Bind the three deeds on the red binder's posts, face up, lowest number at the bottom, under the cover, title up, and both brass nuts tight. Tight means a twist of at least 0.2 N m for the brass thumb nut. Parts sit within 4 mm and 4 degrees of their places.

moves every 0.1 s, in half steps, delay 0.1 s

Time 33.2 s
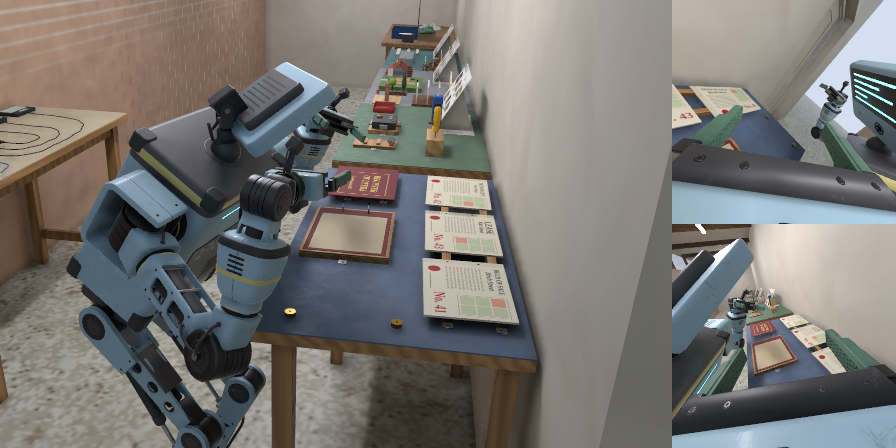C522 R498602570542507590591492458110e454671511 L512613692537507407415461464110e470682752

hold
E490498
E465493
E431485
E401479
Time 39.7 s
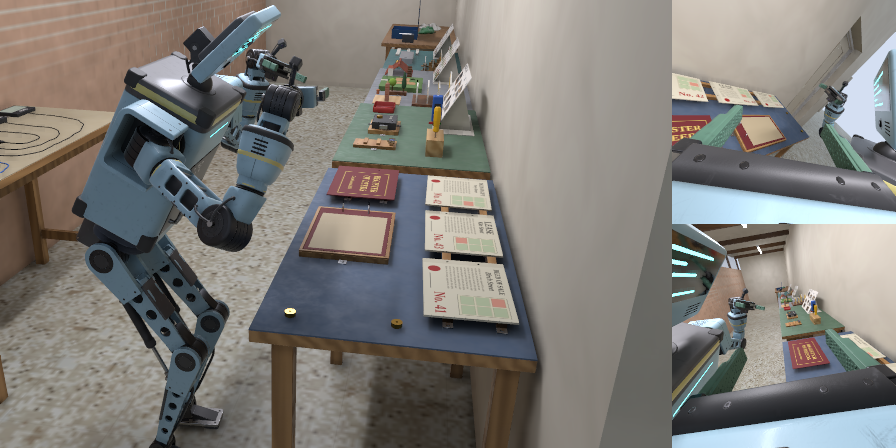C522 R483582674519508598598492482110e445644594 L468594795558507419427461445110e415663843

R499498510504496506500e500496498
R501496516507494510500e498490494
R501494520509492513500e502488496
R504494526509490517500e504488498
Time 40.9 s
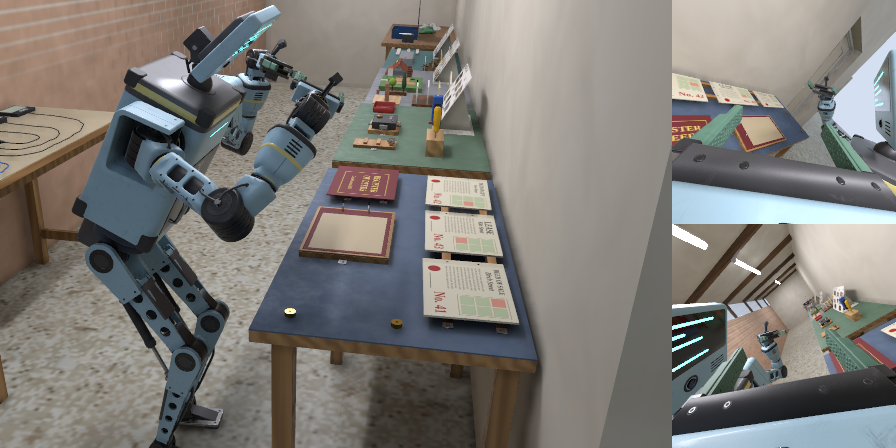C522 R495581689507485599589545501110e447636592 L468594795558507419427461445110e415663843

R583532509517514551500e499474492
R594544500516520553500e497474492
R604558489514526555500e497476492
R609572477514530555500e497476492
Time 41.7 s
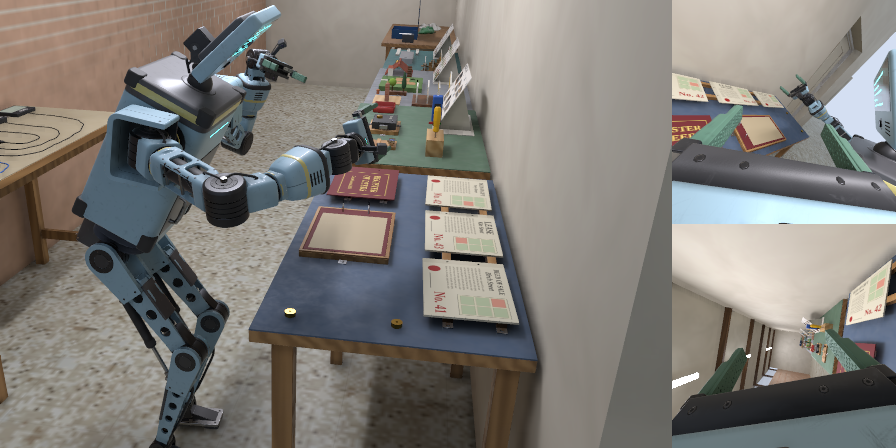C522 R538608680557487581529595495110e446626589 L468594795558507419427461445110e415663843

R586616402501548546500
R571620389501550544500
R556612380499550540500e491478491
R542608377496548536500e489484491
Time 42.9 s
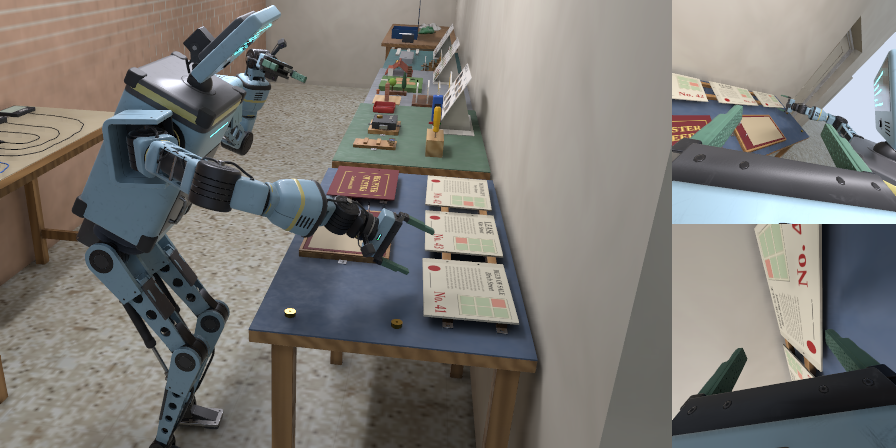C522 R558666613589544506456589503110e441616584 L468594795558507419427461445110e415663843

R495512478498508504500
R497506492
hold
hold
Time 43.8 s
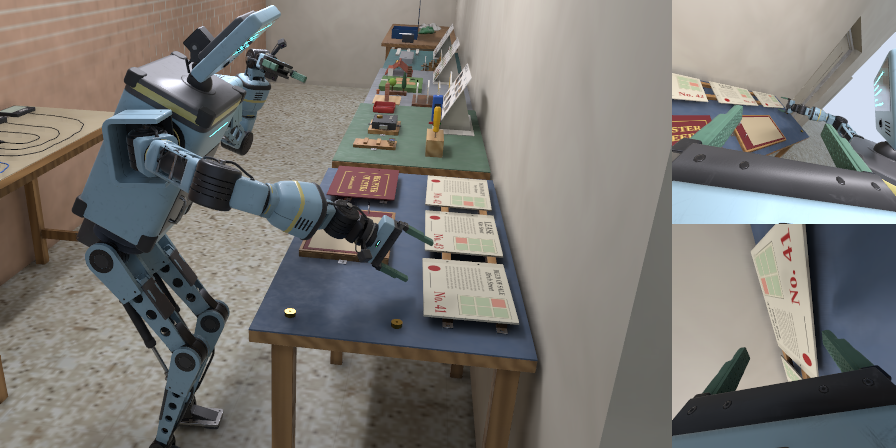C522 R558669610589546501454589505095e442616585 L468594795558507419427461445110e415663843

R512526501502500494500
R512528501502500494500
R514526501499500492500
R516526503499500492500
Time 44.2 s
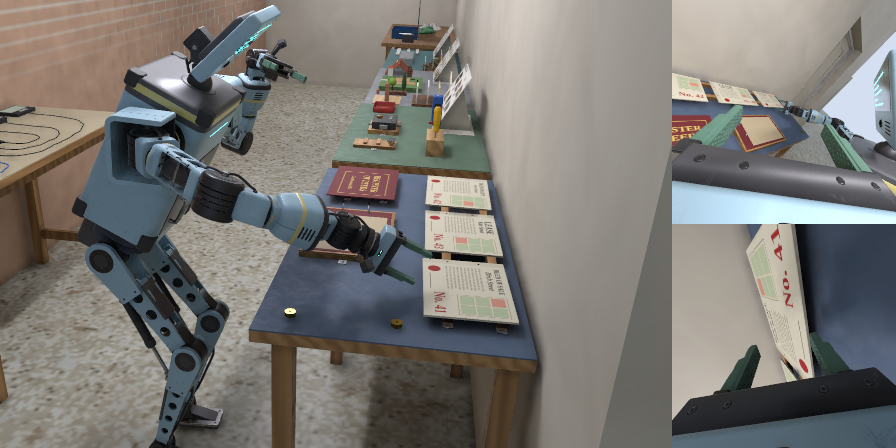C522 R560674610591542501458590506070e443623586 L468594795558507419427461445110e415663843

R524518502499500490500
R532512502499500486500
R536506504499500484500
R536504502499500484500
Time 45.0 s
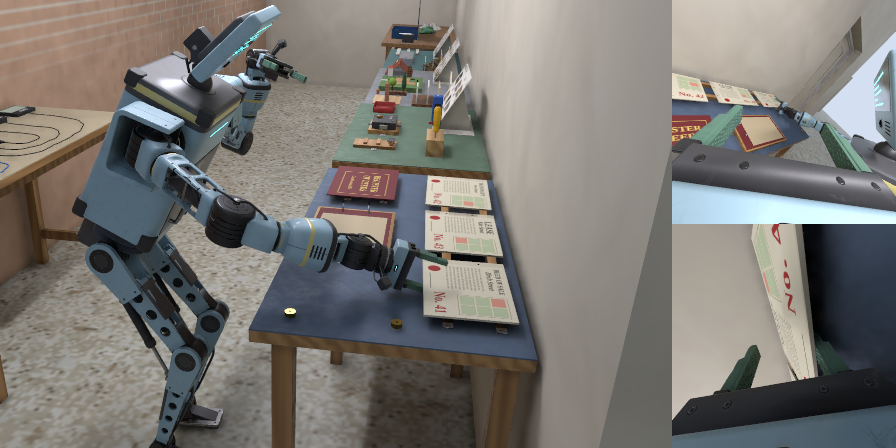C522 R572679610596527500473596504070e447641595 L468594795558507419427461445110e415663843

hold
hold
R500498500500500498460
R498494500500500498460
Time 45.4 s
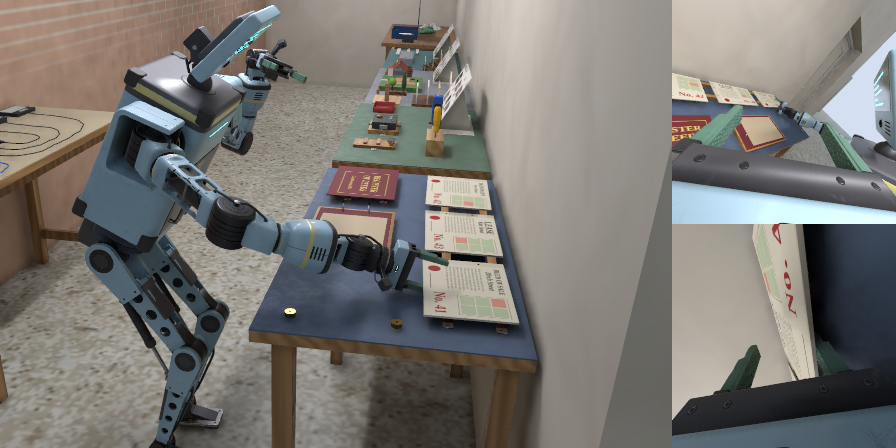C522 R572679610597526500474596504070e447641595 L468594795558507419427461445110e415663843

R498490500500500498460
R498484500500502498460
R496486500500500498460
R496484500
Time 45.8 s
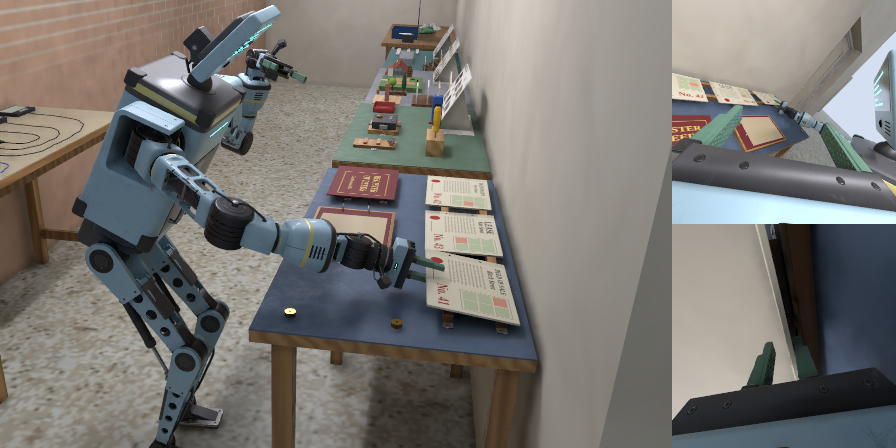C522 R572677610597525500475597504019e447641594 L468594795558507419427461445110e415663843

R498488500
R496492502500500500500
R496484502498500494500
R494476502497500488500
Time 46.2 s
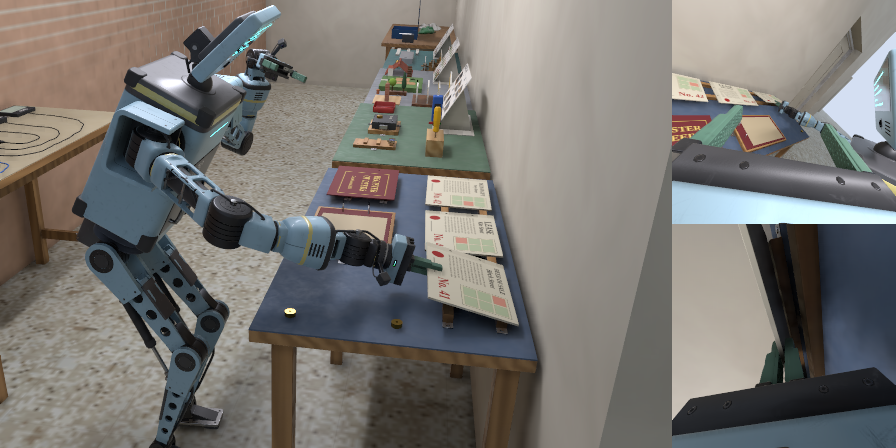C522 R571674610597524500476597504005e446640593 L468594795558507419427461445110e415663843

R483474515497500484500
R470472532497500482500
R452480555499502486500e475518484
R439488572499502490500e477512483
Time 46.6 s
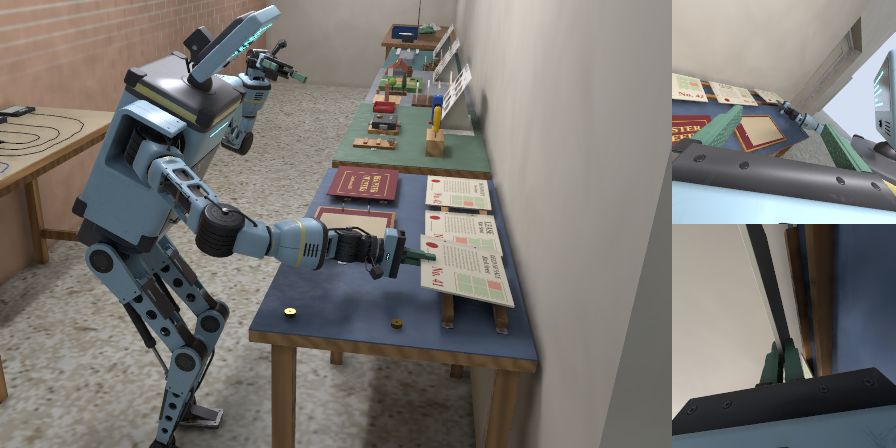C522 R566669615599514499486599502005e442644591 L468594795558507419427461445110e415663843

R433494585499500492500e481516491
R432494587499500492500e486520499
R432494587500500494500e490522505
R432496589500500494500e497524508
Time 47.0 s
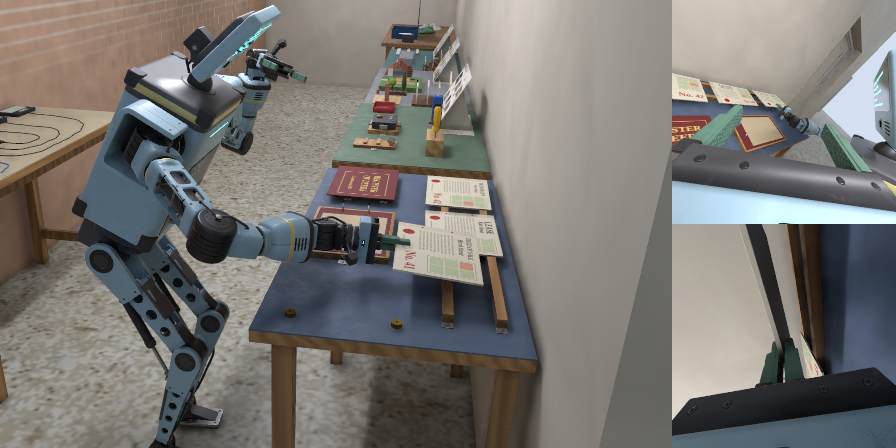C522 R552668633600509497491600501005e438647589 L468593795558507419427461445110e415663843

R432498589e501524514
R432500589e505526520
R432498587e508526526
R432500589e512530531
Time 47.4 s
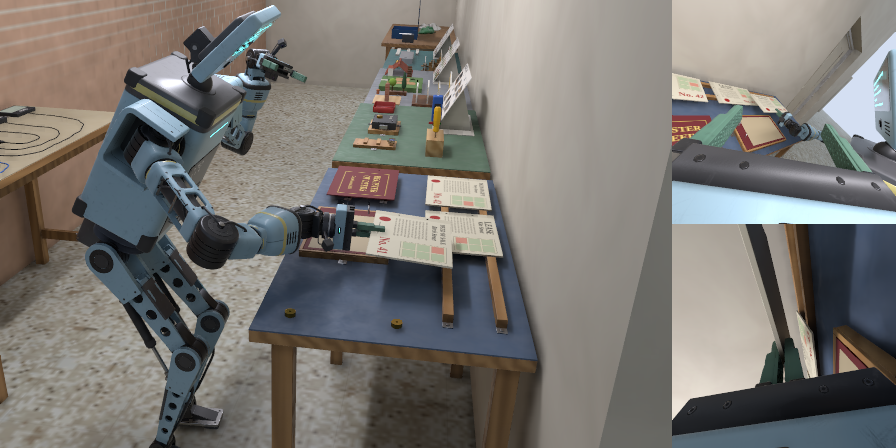C522 R537667651600507496493600501005e438652591 L468594795558507419427461445110e415663843

R432500589e514534537
R432504589e515538545
R432504589e516540553
R432506589e516540559
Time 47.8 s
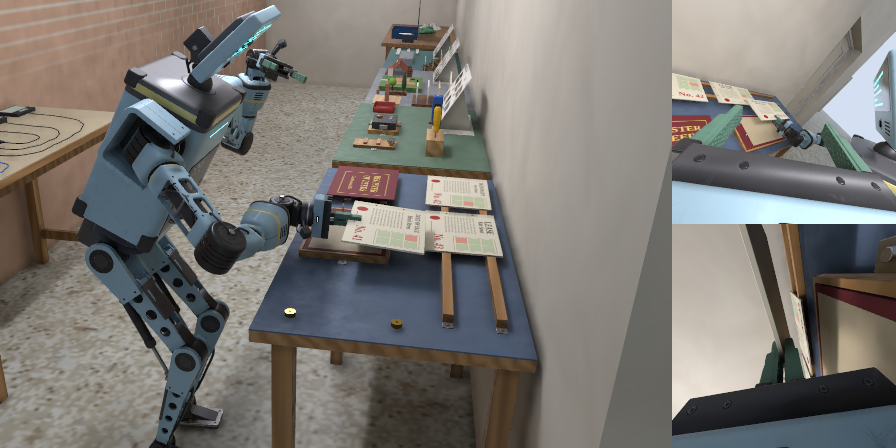C522 R523668670600507496493600501005e441659599 L468593795558507419427461445110e415663843

R432510587e514542563
R435512580e510540565
R443514572e506536562
R452512561
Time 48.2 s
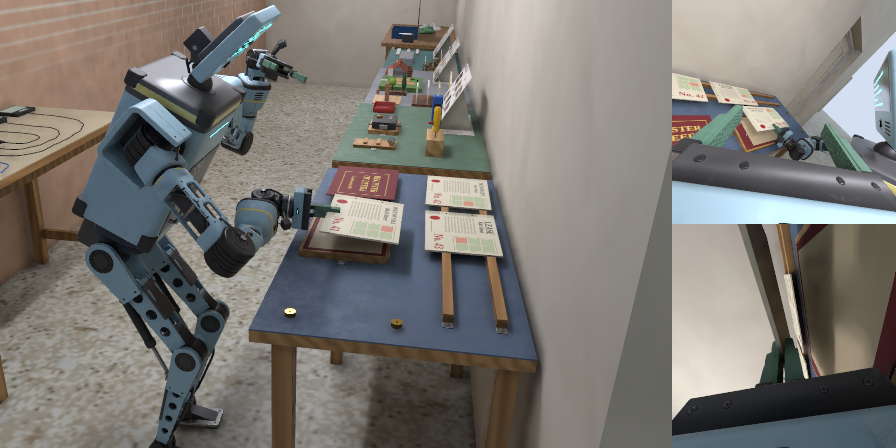C522 R509670688600507496493600501005e444668613 L468594795558507419427461445110e415663843

R465510546
R476508532
R489504517
R496502506500500496500
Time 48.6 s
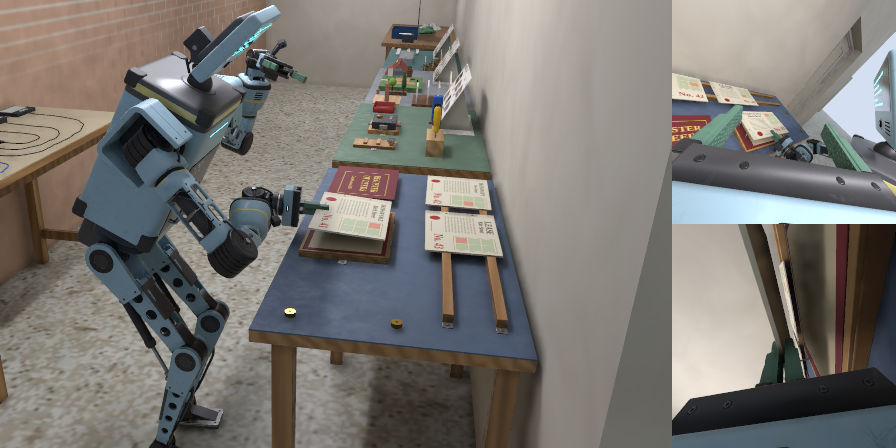C522 R502672697600508497492600501005e444674622 L468594795558507419427461445110e415663843

hold
hold
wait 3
R500496498
hold
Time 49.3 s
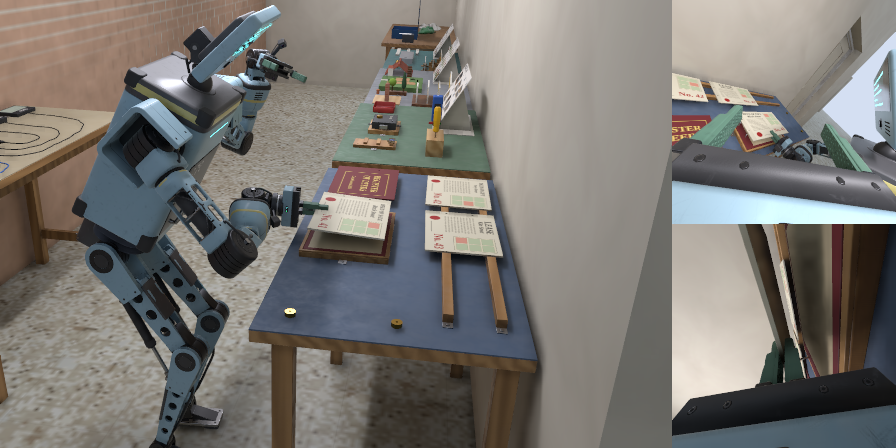C522 R502673698600506497494600501005e444674623 L468594795558507419427461445110e415663843

hold
hold
R500502500
R500506500502500500500
R500510500502500502500
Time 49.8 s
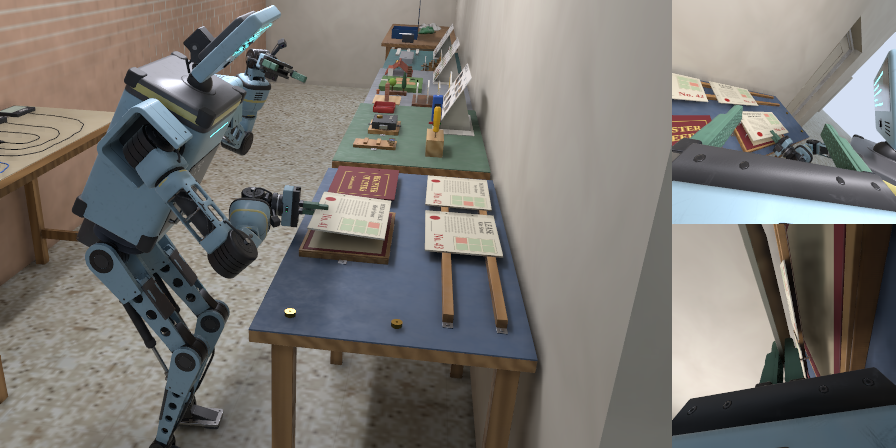C522 R502673698600506497494600501005e444674623 L468594795558507419427461445110e415663843

R500510500500500502500
R500512500500500502500
R500514500
R500514500500500502500
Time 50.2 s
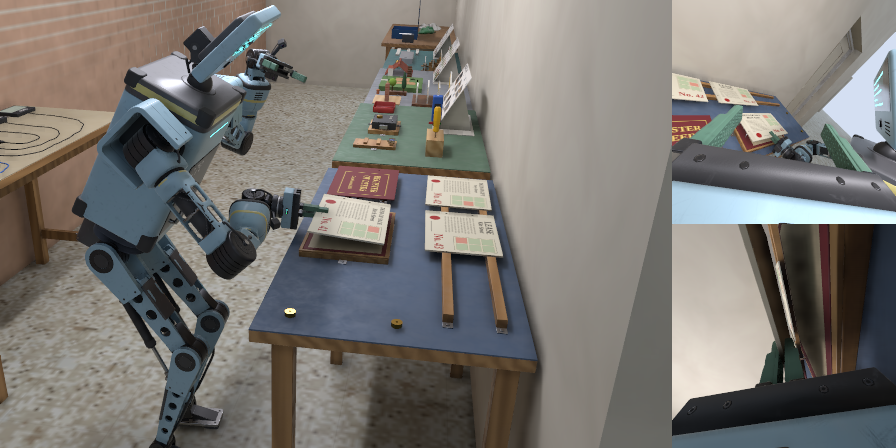C522 R502675698600509497491600502005e443675623 L468594795558507419427461445110e415663843

R498514500
R500510500500500502500
R500506500
hold
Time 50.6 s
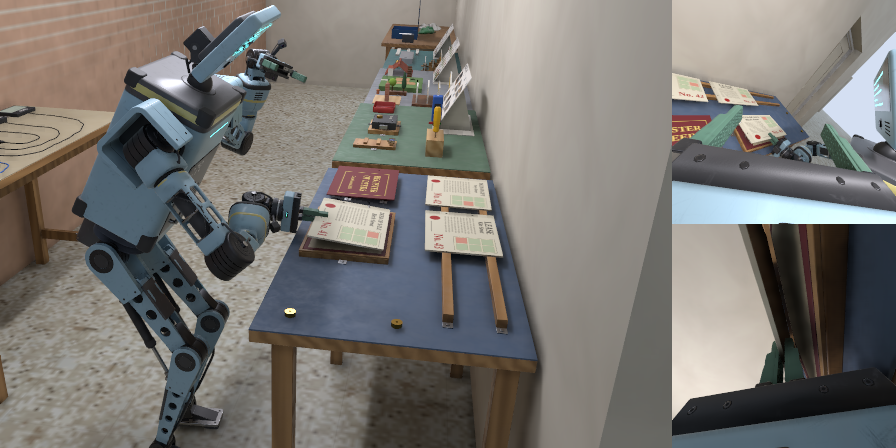C522 R502678698599511497489599502005e442676623 L468594795558507419427461445110e415663843

R500502500
R500500500
hold
hold
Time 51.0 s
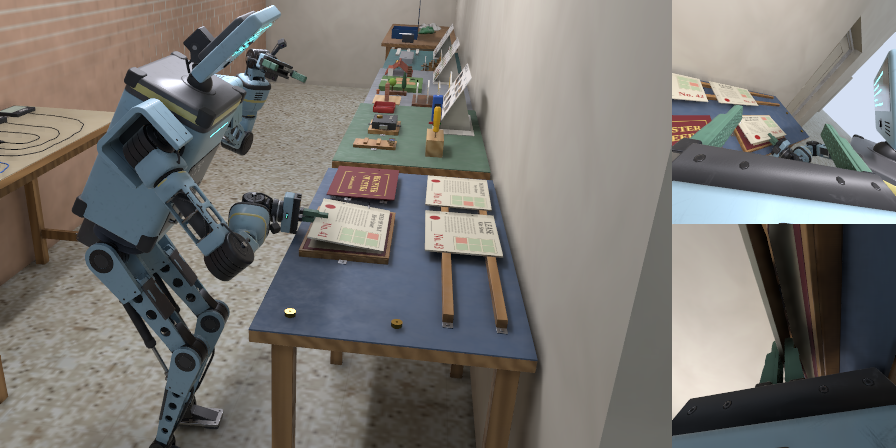C522 R502679698599511497489599503005e441676623 L468594795558507419427461445110e415663843

R500498500500500500524
hold
hold
hold
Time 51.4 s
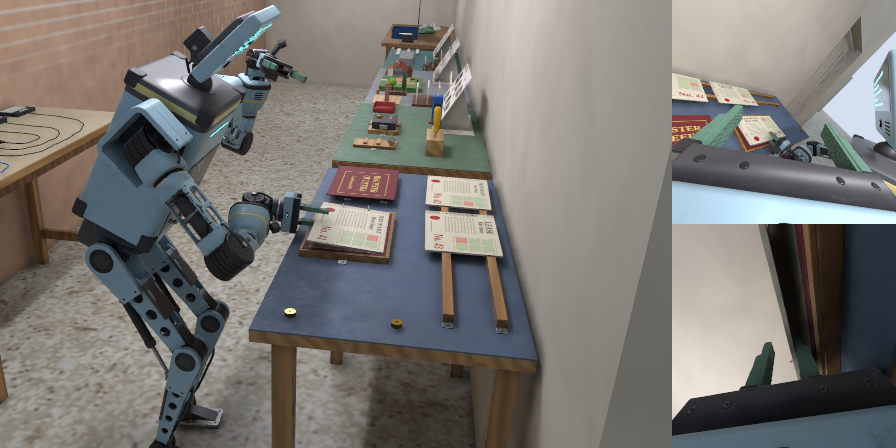C522 R502679698599512497488599503029e442676623 L468594795558507419427461445110e415663843

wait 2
R496500496e504494496
R489500489
R479500479
R470500472
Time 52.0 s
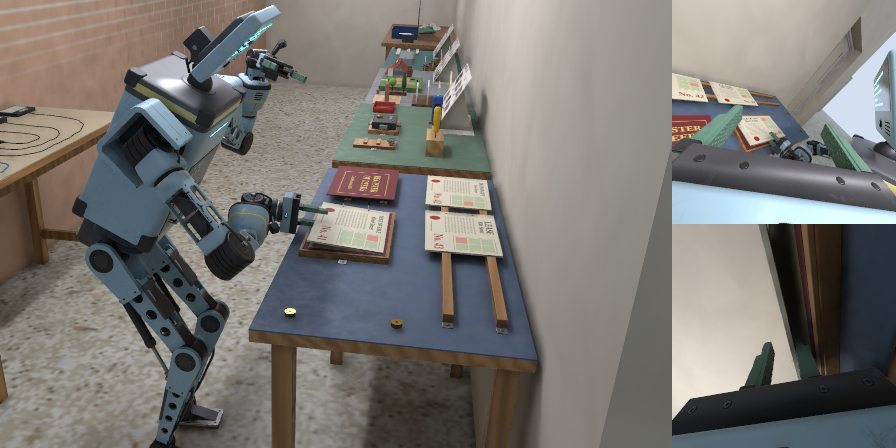C522 R501679697599511497489599503029e442675622 L468594795558507419427461445110e415663843

R464500466
R464500464
R466496464
R468490464
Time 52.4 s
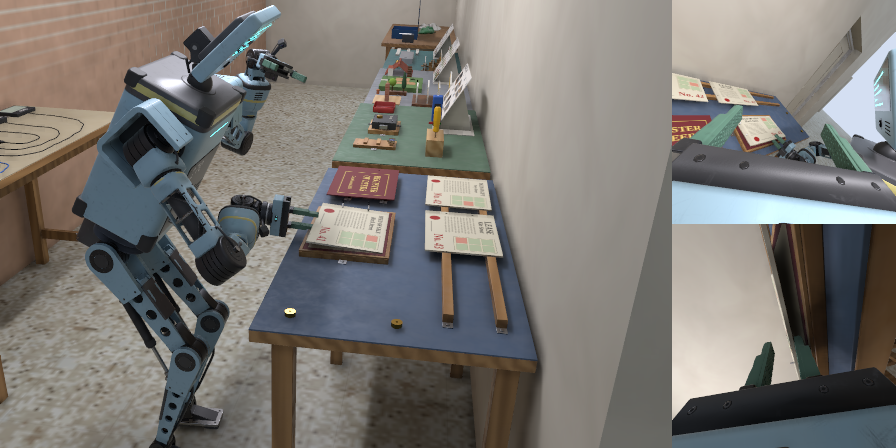C522 R494679690599511497489599503029e437676615 L468594795558507419427461445110e415663843

R477474461e492484462
R493458460500500502500e503472462
R521446460500498504540e509458457
R551442457500496506540e513444449
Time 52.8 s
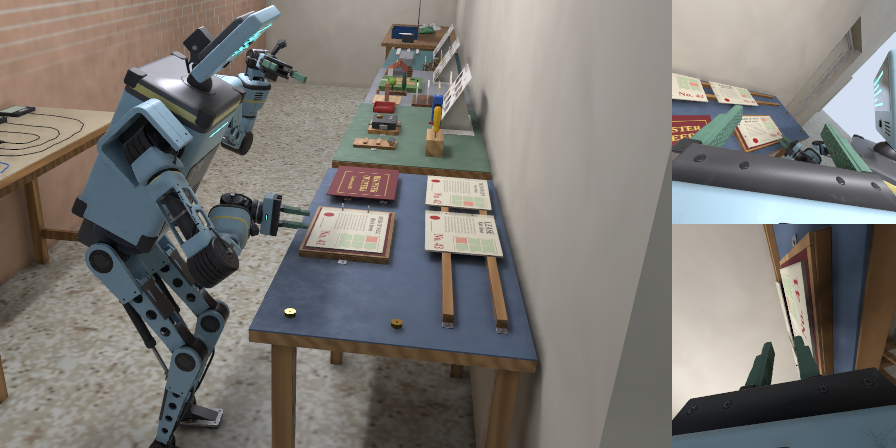C522 R489673682599512497488599503029e435672607 L468594795558507419427461445110e415663843

R573448449503494508533e508432439
R584458438503492510500e497426432
R585468428503492510500e483422427
R583480420503490512500e471424430
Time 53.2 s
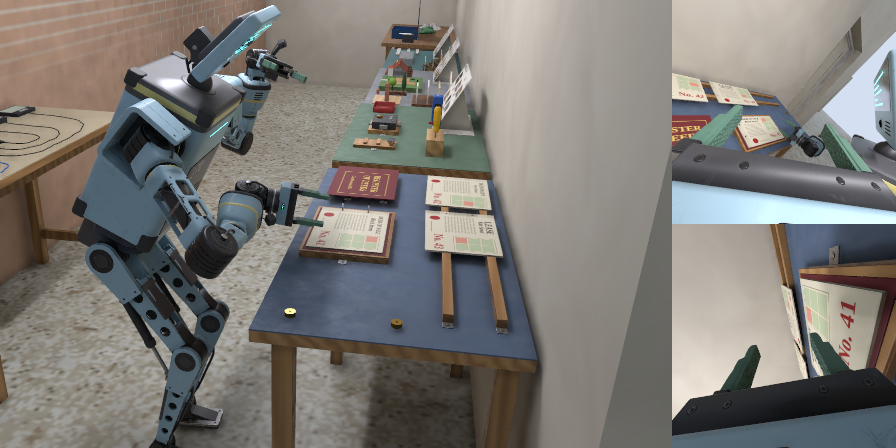C522 R503662671598517502483598503070e436659594 L468594795558507419427461445110e415663843

R579492415505490512500e462430436
R576500409505490514500
R574504407503490514500
R570508407503490514500
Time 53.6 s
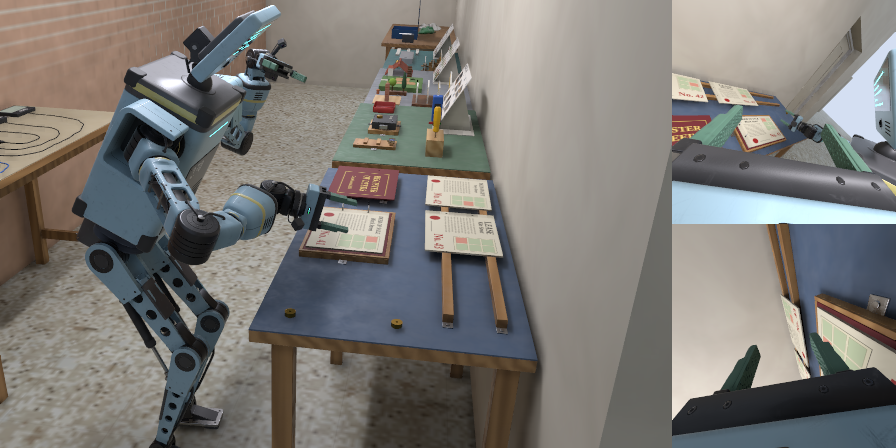C522 R520659652596526509474596505070e428643581 L468593795558507419427461445110e415663843

R565510416503490512500
R555508426503490510500
R540506443501494508500
R526504462500496506500
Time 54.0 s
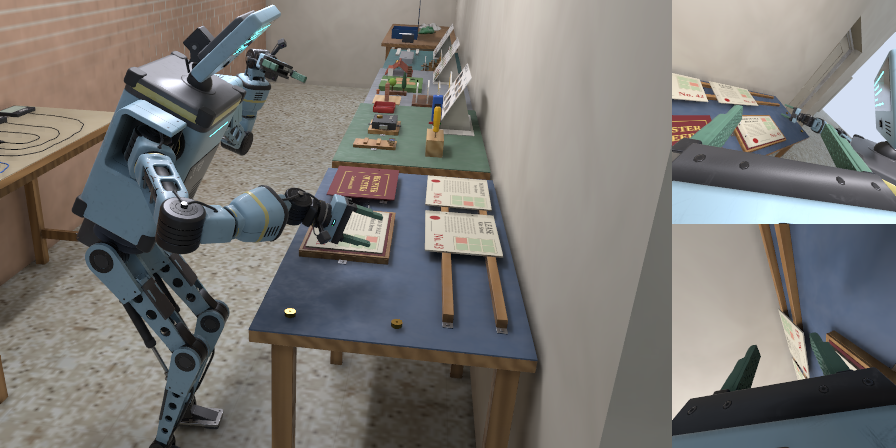C522 R533661634593533517465594505070e424635576 L468594795558507419427461445110e415663843

R513502481
R503502492
hold
hold
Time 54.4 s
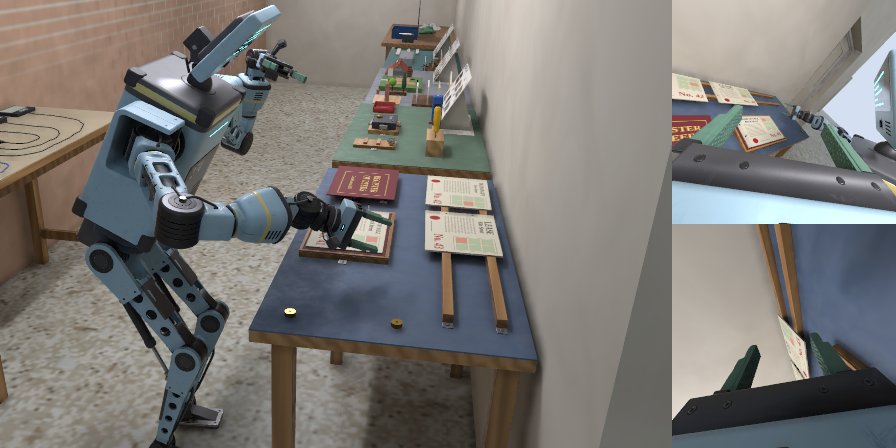C522 R537661629591536519463593505070e424633575 L468594795558507419427461445110e415663843

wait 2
R500500502
hold
R500502502
hold
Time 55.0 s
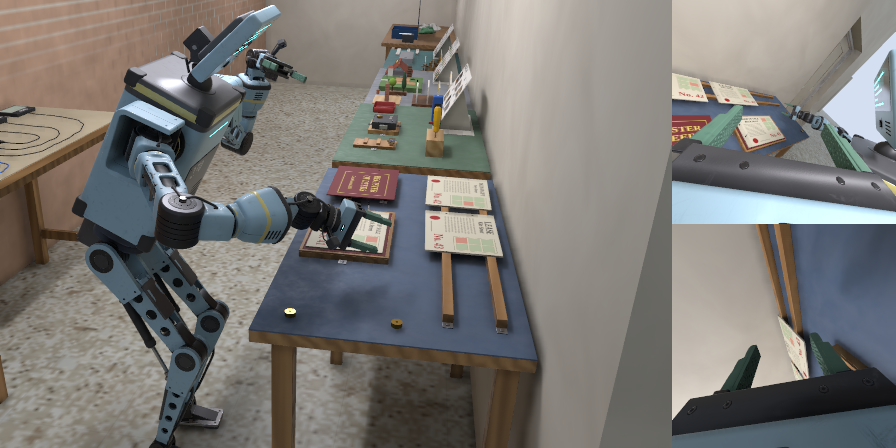C522 R537661629592536519463593505070e424633575 L468594795558507419427461445110e415663843

R500500500
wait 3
L500500498500502500500
L502498496498504500500
L504496496496506500500
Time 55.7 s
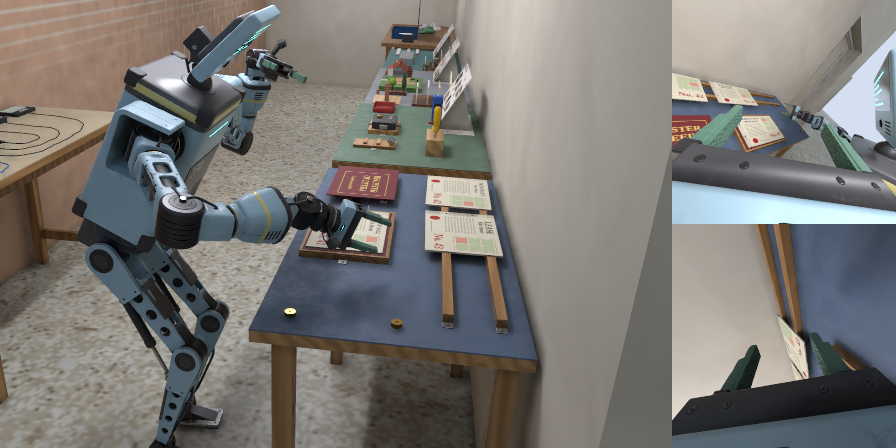C522 R537661629591536519463593505070e424633575 L468594795557507418426461445110e415663843

L504494494496508500500
L505492492494510500500e516500499
L505490490492512501500e520500499
L507490489492514501500e518500499
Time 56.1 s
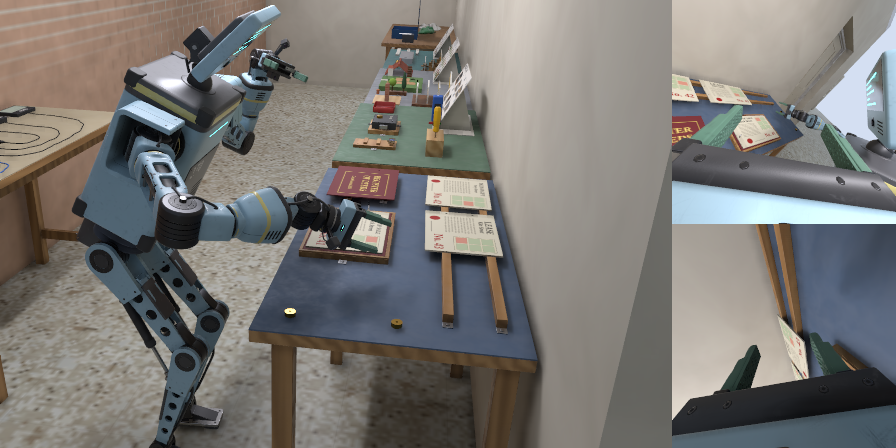C522 R537661629592536519463593505070e424633575 L469592793552504415423459451110e417663843

L507490487492514501500e518498497
L509488485490516501500e518498497
L511486485488518501500e522498497
L511486485488520503500e524496496
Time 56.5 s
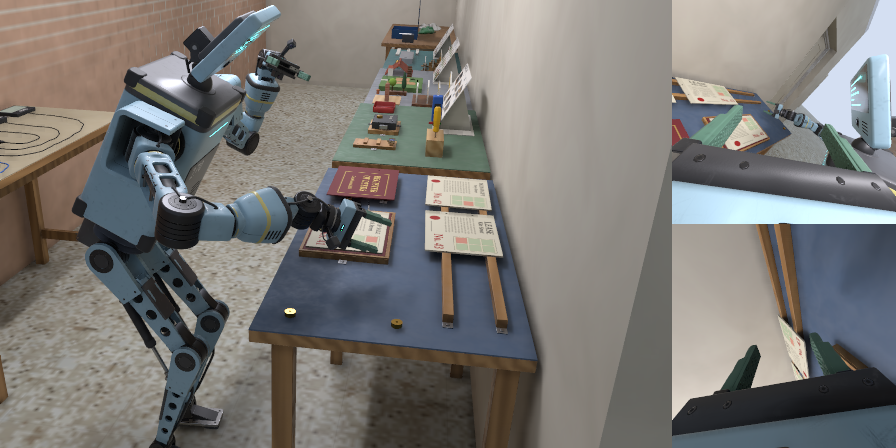C522 R537661629592536519463593505070e424633575 L470590791543499410419455462110e421662843

L513484485486520503500e526496496
L515482483484520503500e526496496
L519482483484522505500e528494496
L521480483484522505500e530490496
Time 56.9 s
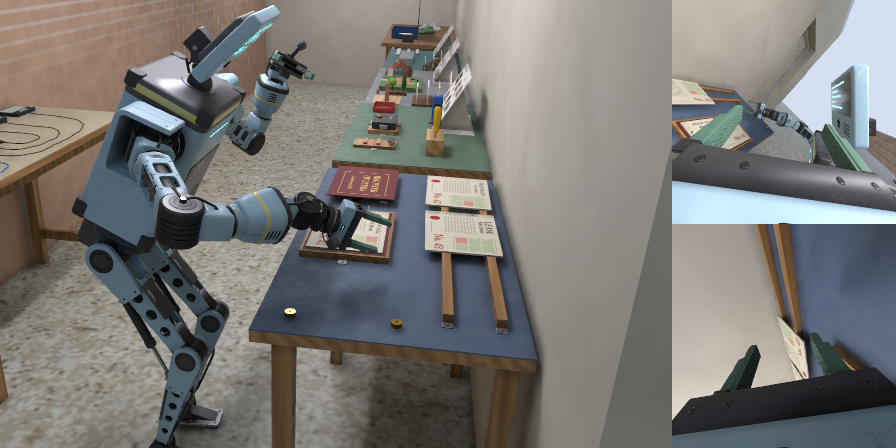C522 R537662629591536519463593505070e424633575 L473587787528490405415451480110e426662842

L523480482484522507500e530492496
L525480482483522509500e530490494
L529478482483520509500e530490494
L535480482483520509500e532488494
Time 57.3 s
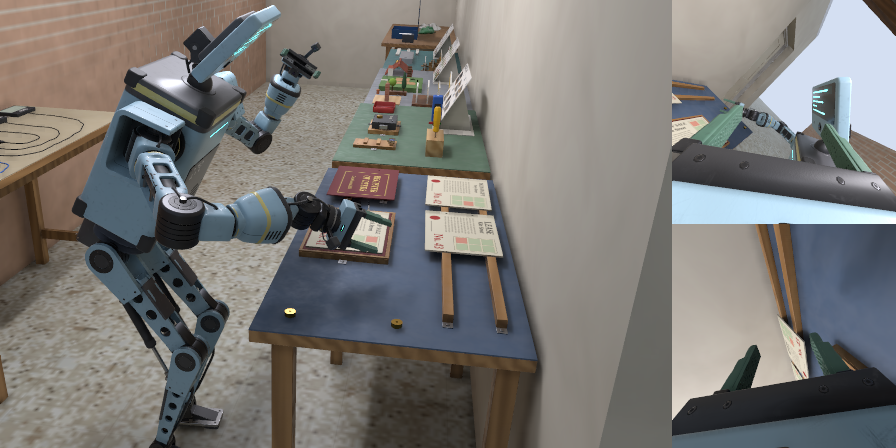C522 R537661629592536519463593505070e424633575 L478582783513479403417445501110e433659841

L539482479481520511500e532488494
L543482479481518513500e532486494
L545484479483516515500e532484494
L551486479483514517500e530482494
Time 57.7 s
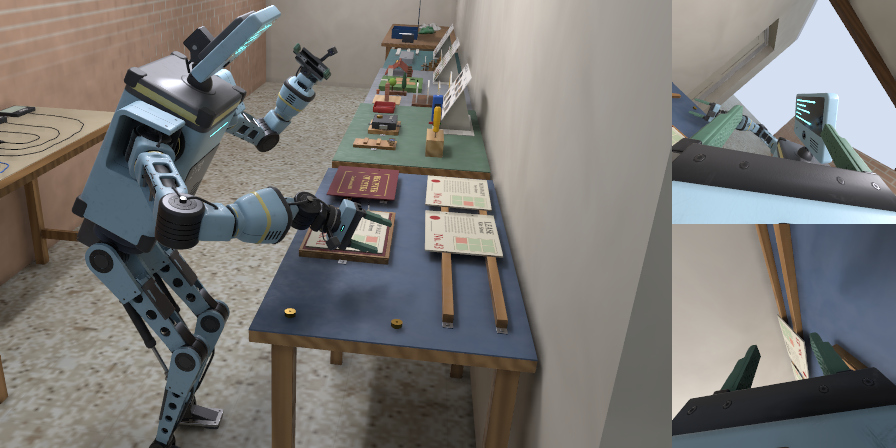C522 R537661629591536519463593505070e424633575 L486578778501466406423439521110e440656839

L557490476483512519500e530482494
L561494476485510521500e530480494
L564498474487508521500e528478494
L566500474487506523500e526476496
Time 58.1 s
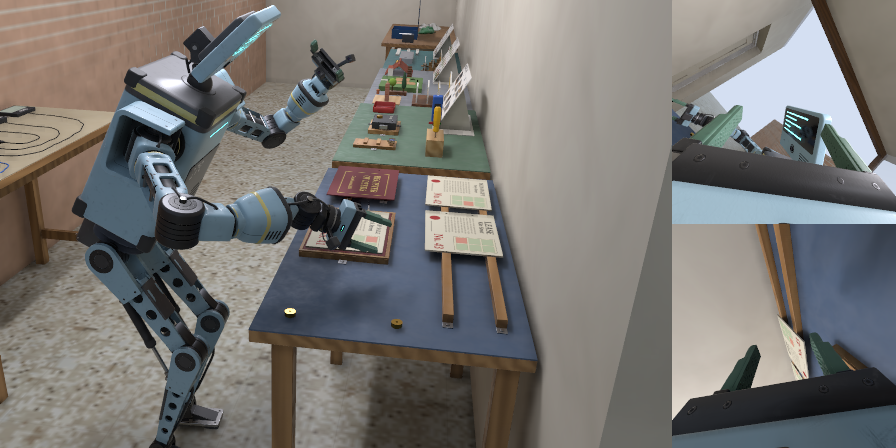C522 R537661629591536519463593505070e424633575 L498576773497455411435433536110e446652838

L570506473490504525500e524476496
L574514473492502525500e524476496
L577518475492498525500e522474497
L579524477494496526500e520476497
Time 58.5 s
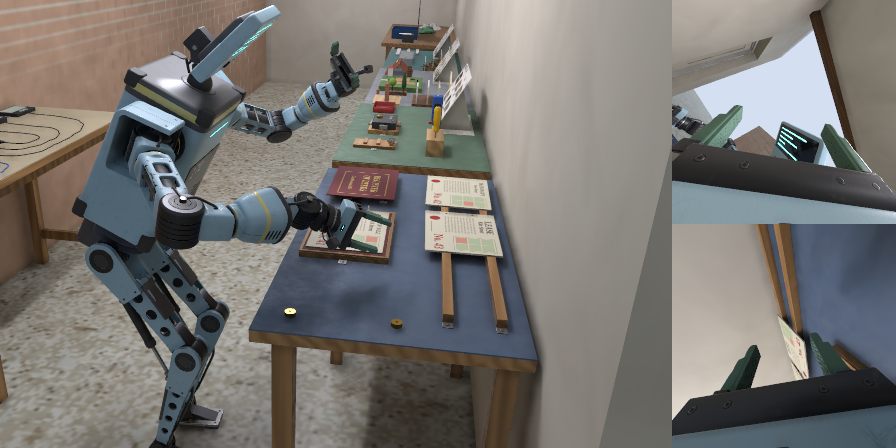C522 R537661629592536519463593505070e424633575 L513577766501449414449426544110e452647837

L579528479498494526500e518474497
L581536483498492526500e518472497
L581542487500488526500e514472499
L581548487502486528500e514474499
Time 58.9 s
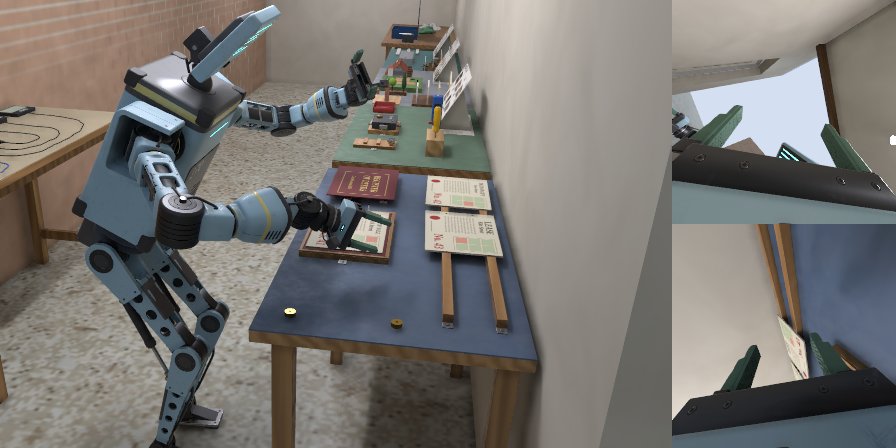C522 R537661629592536519463593505070e424633575 L530584761514448416463418544110e457642835

L581550485504482530500e516474497
L583558482504480532500e516476495
L581566481506478534500e514478495
L579574485508476536500e514478495
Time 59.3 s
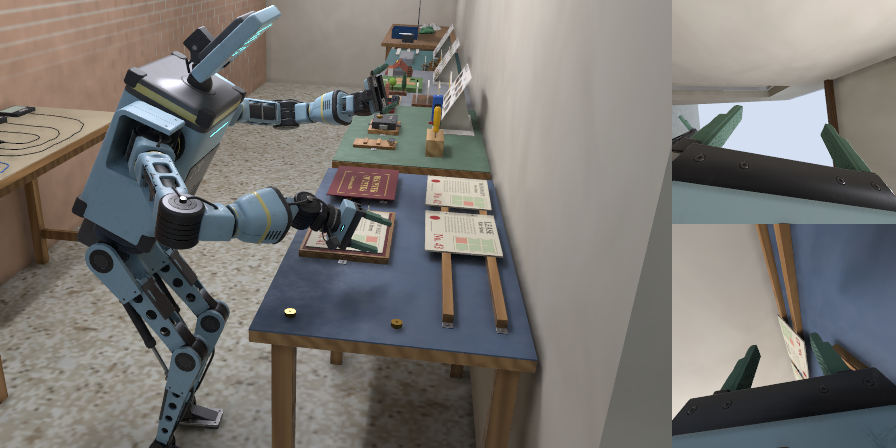C522 R537661629592536519463593505070e424633575 L548595757535455418477411539110e460636834

L572576491510474533500e512478495
L566580500512474531500e510478495
L561584506514476531500e510478495
L555586512516476531500e512478495
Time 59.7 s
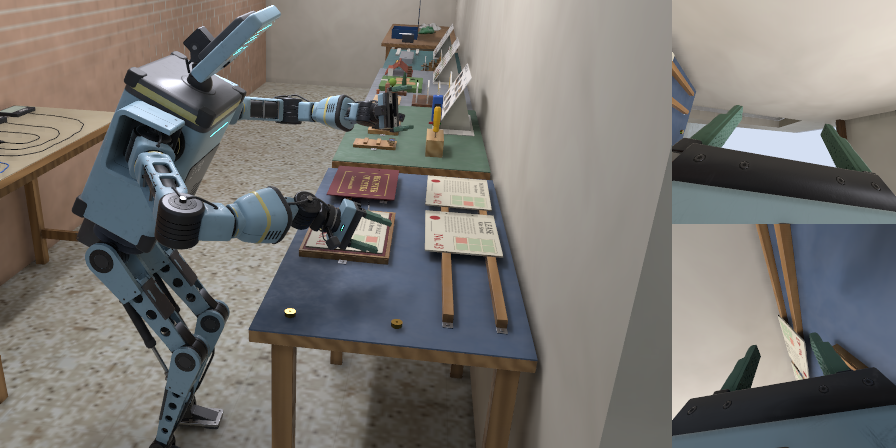C522 R537661629592536519463593505070e424633575 L564612755558473423493404528110e463632833

L549584521516474529500e508478497
L542582527518474527500e508478497
L534580532518476525500e506478498
L530578534518476525500
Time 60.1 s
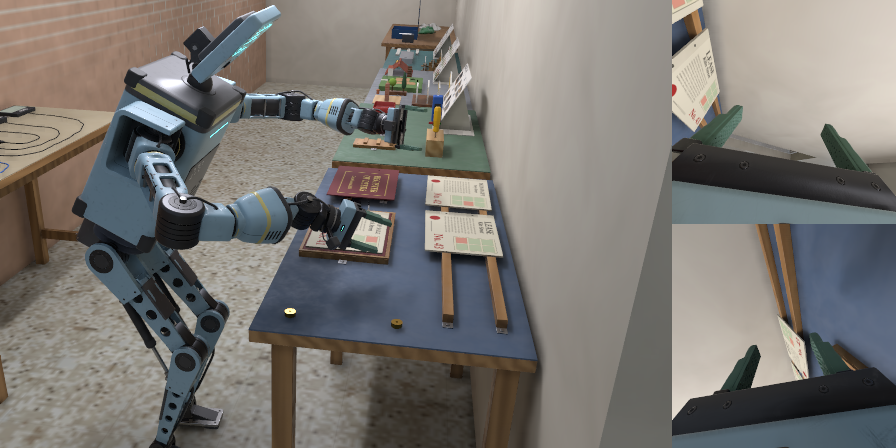C522 R537661629592536519463593505070e424633575 L575631759575497434510402516110e465627832

L524576536518476523500
L519572539517478521500
L513566541517478521500
L509558544517478519500
